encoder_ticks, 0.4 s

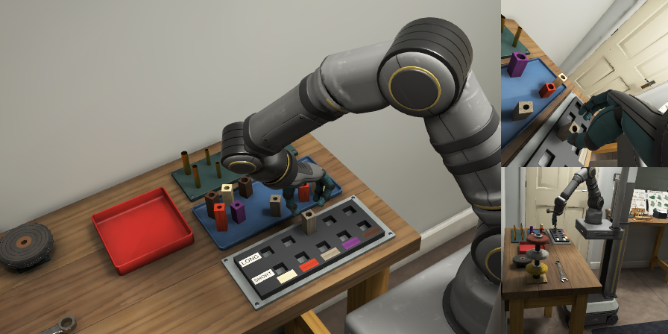R joints -34 25 -1 109 -30 74 141, 387 105 905, -3 -2 -100, -4 -100 2, 34, tips 13 16 105, 20 62 105, 6 62 105. Torso joints 539. Base. Camera -247 513 1673, 67 -33 -67, -50 -86 -8
1657,2336,2037,3286,1703,2889,3652,34,13,16,105,20,62,105,6,62,105,539,0,0,2048

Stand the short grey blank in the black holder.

1707,2517,1997,2978,1850,3057,3750,34,13,15,105,20,62,105,6,63,105,539,0,0,2048
